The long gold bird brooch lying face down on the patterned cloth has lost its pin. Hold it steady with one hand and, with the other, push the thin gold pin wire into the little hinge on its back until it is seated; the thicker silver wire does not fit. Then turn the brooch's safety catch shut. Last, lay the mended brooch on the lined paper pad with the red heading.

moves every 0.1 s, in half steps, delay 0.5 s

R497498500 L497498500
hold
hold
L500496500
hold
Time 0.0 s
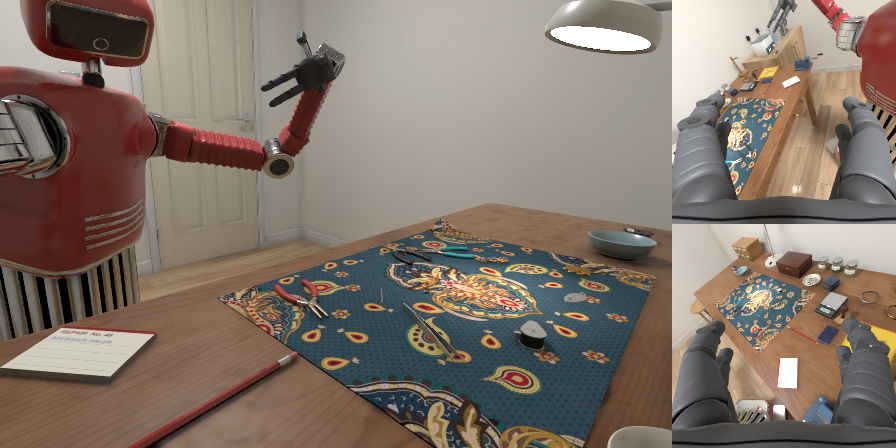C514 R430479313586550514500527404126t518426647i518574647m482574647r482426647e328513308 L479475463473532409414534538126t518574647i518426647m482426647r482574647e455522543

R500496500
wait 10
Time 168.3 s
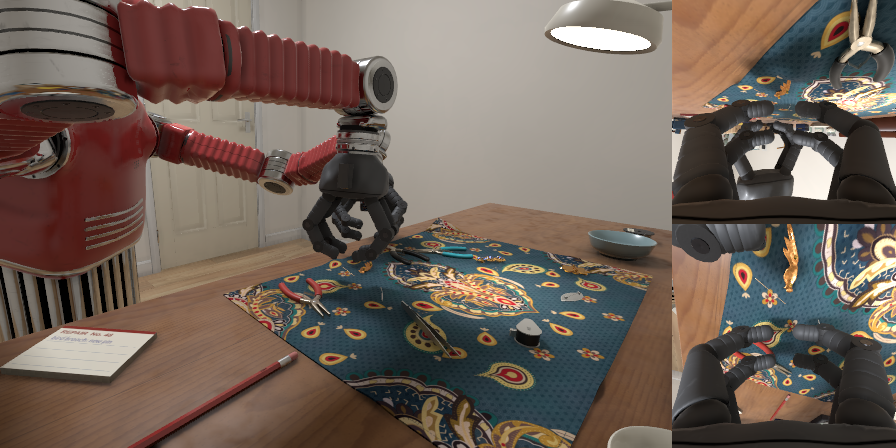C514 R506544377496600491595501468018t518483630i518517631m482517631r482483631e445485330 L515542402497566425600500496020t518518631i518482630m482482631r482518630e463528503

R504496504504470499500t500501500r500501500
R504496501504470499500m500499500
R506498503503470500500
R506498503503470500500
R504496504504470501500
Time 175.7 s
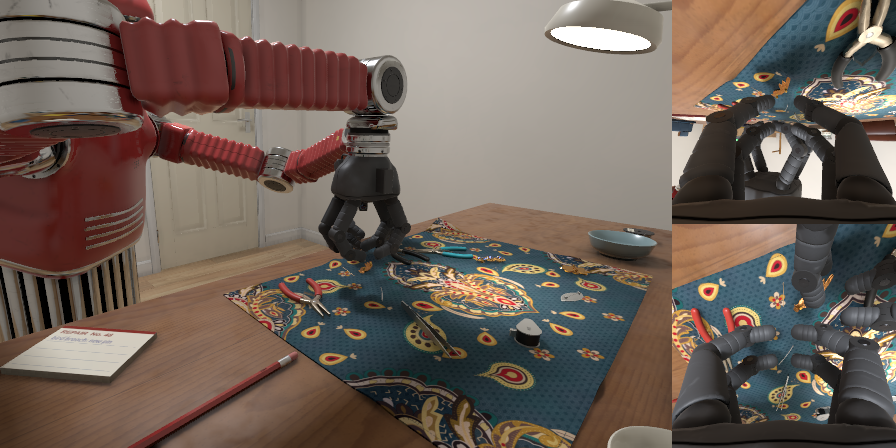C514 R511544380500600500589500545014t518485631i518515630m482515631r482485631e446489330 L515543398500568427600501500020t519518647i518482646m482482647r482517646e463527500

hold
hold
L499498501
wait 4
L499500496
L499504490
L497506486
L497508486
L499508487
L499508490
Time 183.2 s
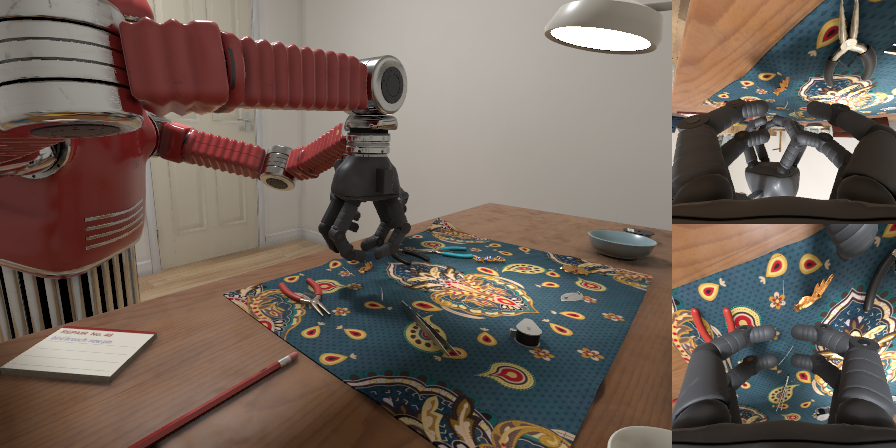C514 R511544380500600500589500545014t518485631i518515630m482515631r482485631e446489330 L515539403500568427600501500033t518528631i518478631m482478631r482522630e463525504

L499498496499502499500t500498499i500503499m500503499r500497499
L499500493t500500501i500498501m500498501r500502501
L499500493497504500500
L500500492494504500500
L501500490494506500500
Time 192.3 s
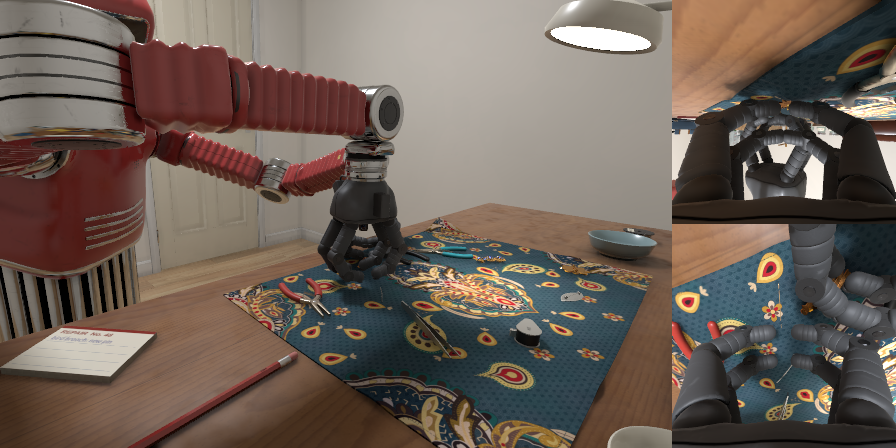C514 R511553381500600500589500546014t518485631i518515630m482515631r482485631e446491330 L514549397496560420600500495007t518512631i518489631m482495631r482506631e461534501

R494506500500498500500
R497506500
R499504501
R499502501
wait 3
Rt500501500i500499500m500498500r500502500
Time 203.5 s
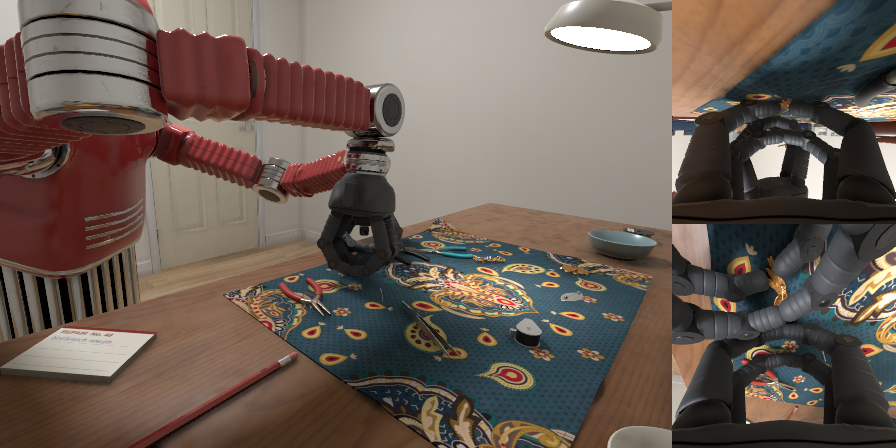C514 R508551380493599487589500455000t519495632i518504632m482505633r482494633e449488335 L514550392496560420600500495007t518512631i518489631m482495631r482506631e461533497

R499498501
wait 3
R500496500
hold
R499498501499500501500
R499498501
hold
hold
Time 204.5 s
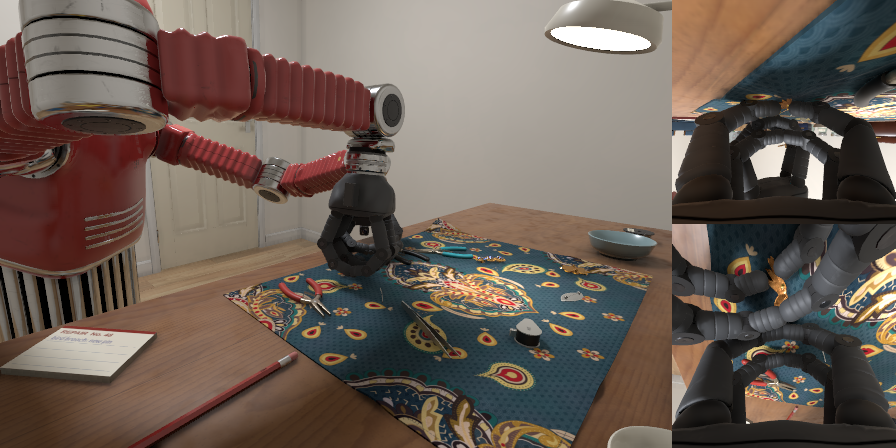C514 R508551380493599487589500455000t519495632i518504632m482505633r482494633e449488335 L514550392496560420600500495007t518512631i518489631m482495631r482506631e461533497

hold
R500498503
hold
hold
R500498503
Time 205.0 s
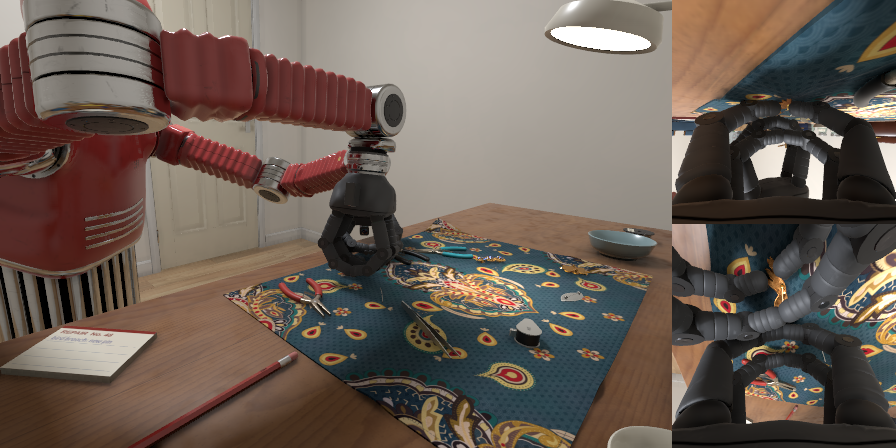C514 R508551380493599487589500454000t519495632i518504632m482505633r482494633e450488336 L514550392496560420600500495007t519512631i518489631m482495631r482506631e461533497

hold
hold
hold
hold
hold
hold
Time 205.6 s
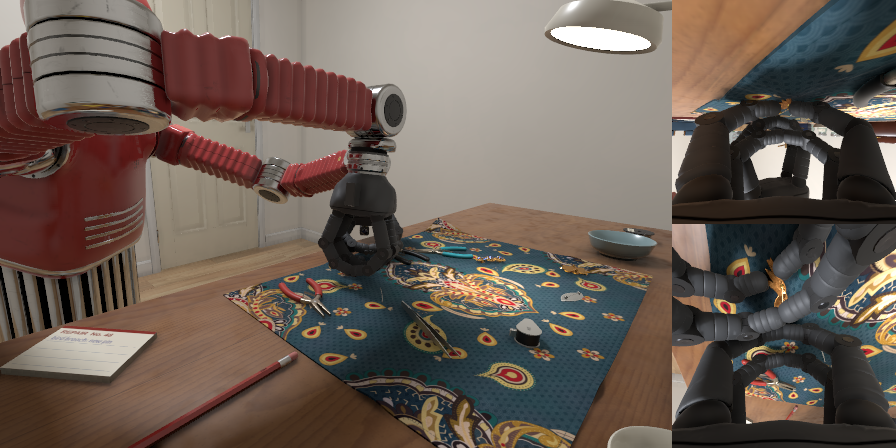C514 R509551381493599487589500454000t519495632i518504632m482505633r482494633e450488336 L514550392496560420600500495007t519512631i518489631m482495631r482506631e461533497

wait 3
R497498500
hold
R497496497
hold
R497498497
R497498497
hold
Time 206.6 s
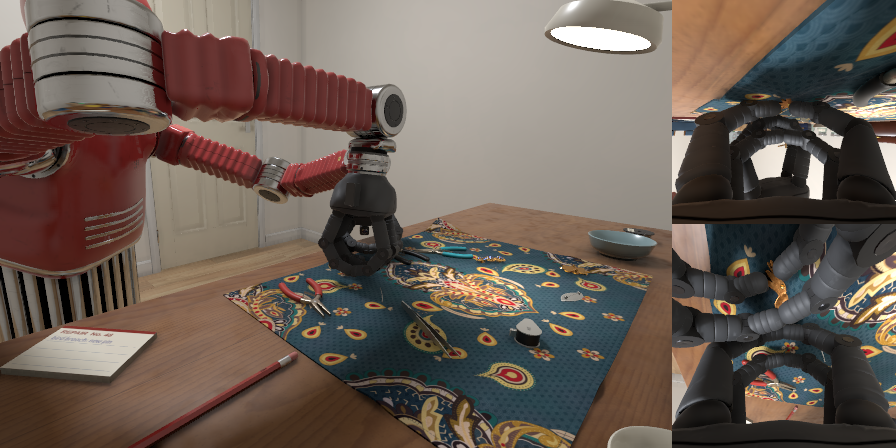C514 R509551381493599487589500454000t519495632i518504632m482505633r482494633e450488336 L514550392496560420600500495007t519512631i518489631m482495631r482506631e461533497

hold
hold
hold
hold
hold
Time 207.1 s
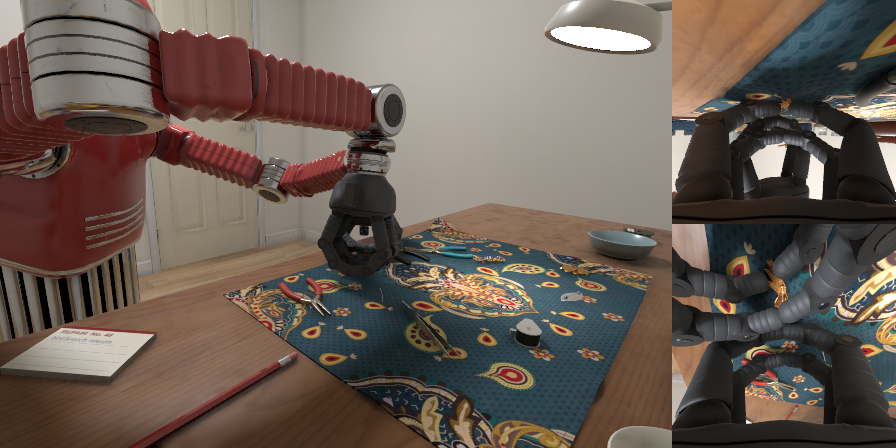C514 R508551380493599487589500455000t519495632i518504632m482505633r482494633e449488336 L514550392496560420600500495007t518512631i518489631m482495631r482506631e461533496

hold
hold
hold
hold
hold
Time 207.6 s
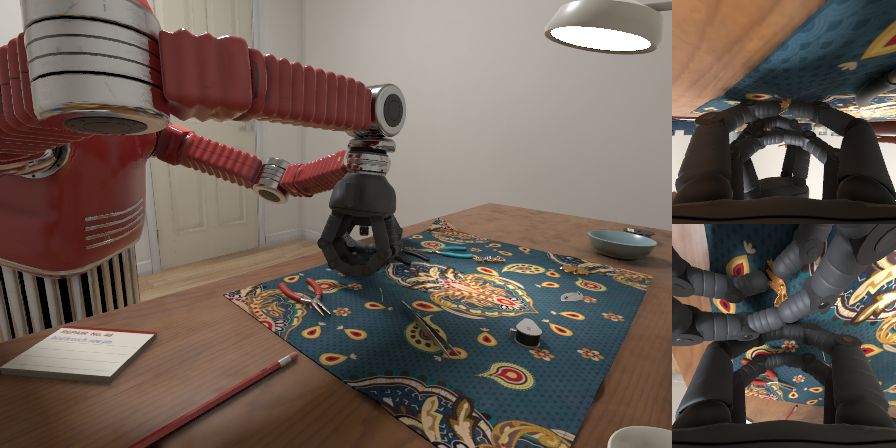C514 R508551380493599487589500454000t519495632i518504632m482505633r482494633e449488336 L514550392496560420600500495007t518512631i518489631m482495631r482506631e461533497

hold
hold
hold
hold
hold
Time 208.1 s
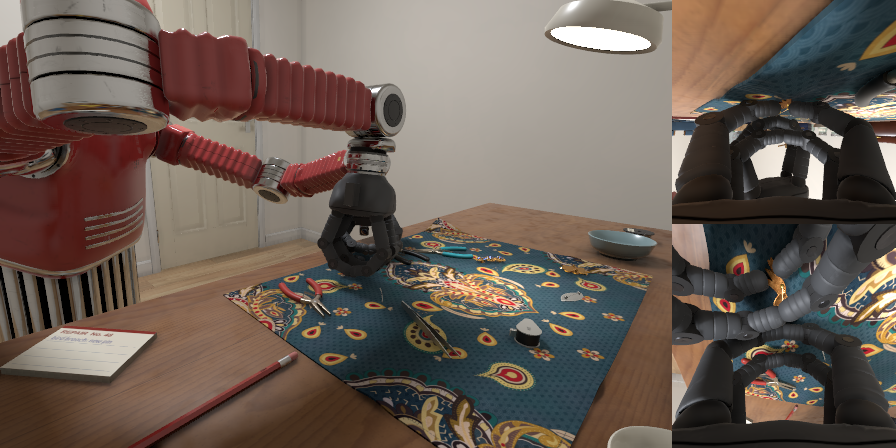C514 R508551380493599487589500454000t519495632i518504632m482505633r482494633e449488335 L514550392496560420600500495007t518512631i518489631m482495631r482506631e461533497

hold
hold
hold
hold
hold
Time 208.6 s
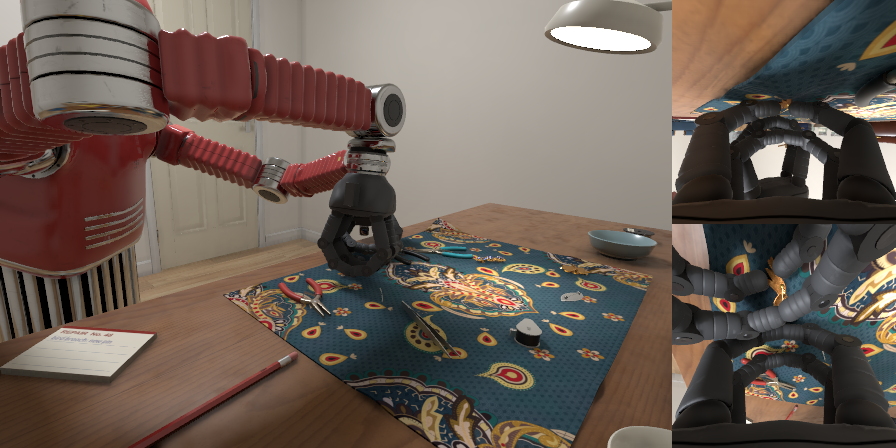C514 R508551380493599487589500454000t519495632i518504632m482505633r482494633e449488335 L514550392496560420600500495007t518512631i518489631m482495631r482506631e461533497

hold
hold
hold
hold
hold
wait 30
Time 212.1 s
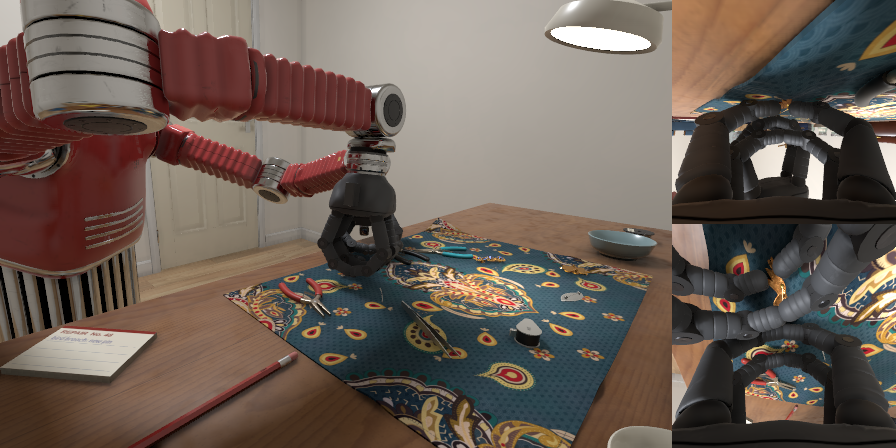C514 R508551380493599487589500454000t519495632i518504632m482505633r482494633e449488335 L514550392496560420600500495007t518512631i518489631m482495631r482506631e461533497

hold
hold
hold
hold
hold
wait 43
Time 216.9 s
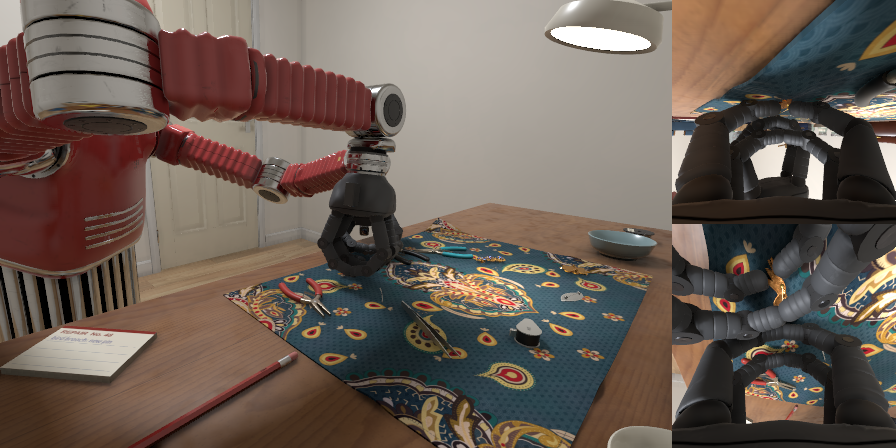C514 R508551380493599487589500454000t519495632i518504632m482505633r482494633e449488335 L514550392496560420600500495007t518512631i518489631m482495631r482506631e461533497

hold
hold
hold
hold
hold
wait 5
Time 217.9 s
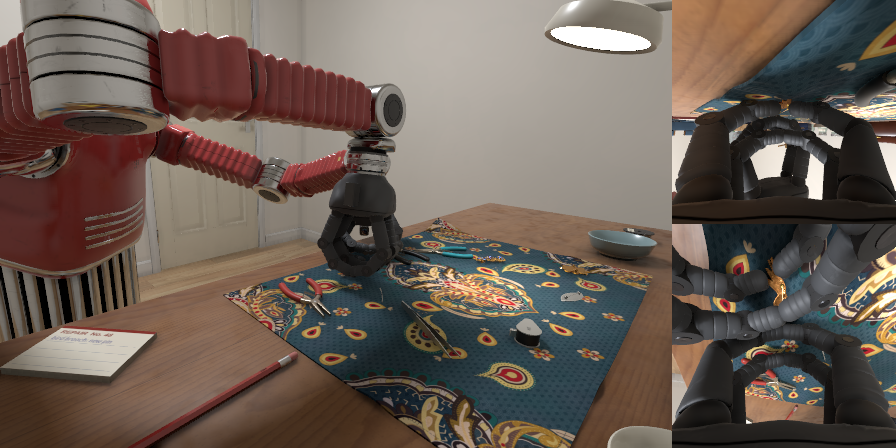C514 R508551380493599487589500454000t519495632i518504632m482505633r482494633e449488335 L514550392496560420600500495007t518512631i518489631m482495631r482506631e461533497

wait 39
R499498501
Rt500504497
Rt500501498i500497497m500495496r500505496
Rt500496499i500504498m500502497r500498497
Rt500493500i500508499m500506498r500494498
Rt500492500i500509500m500506499r500494499
Rt500494500m500505500
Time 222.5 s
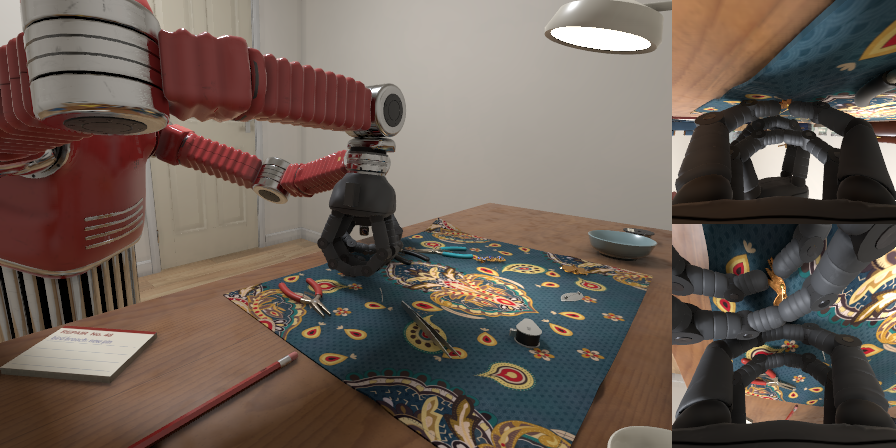C514 R508551380493599487589500454000t519495631i518504632m482505633r482494633e450488336 L514550392496560420600500495007t518512631i518489631m482495631r482506631e461533497

Rt500498500
hold
hold
hold
R499496499
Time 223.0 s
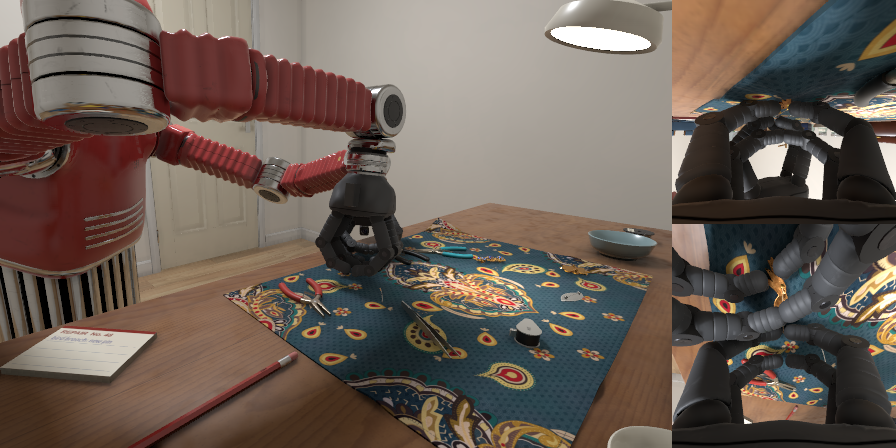C514 R508551380493599487589500454007t519488631i518511631m482511631r482489631e450488336 L514550392496560420600500495007t518512630i518489631m482495631r482506631e461533497

R496494496
R496494493
R492490489
R490488484
R489482480
R486480477
R486478477
R487478479
